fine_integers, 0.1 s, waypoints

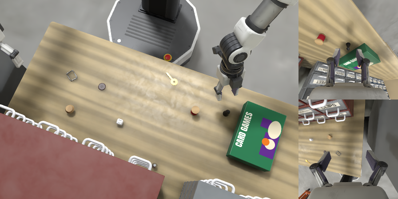R 695 -234 195, 28 27 -92, 3 -96 -27, 96. L 518 440 95, 25 20 -95, -62 78 0, 46. Camera 884 300 1087, -25 -9 -96, -35 94 0
69530,-23415,19483,-28349,205,-4140,9600,51781,43969,9540,-9324,26674,1597,4644

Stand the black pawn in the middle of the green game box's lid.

69555,-23448,19425,-28344,205,-4149,9600,54524,46396,6844,-8820,26819,1574,4594
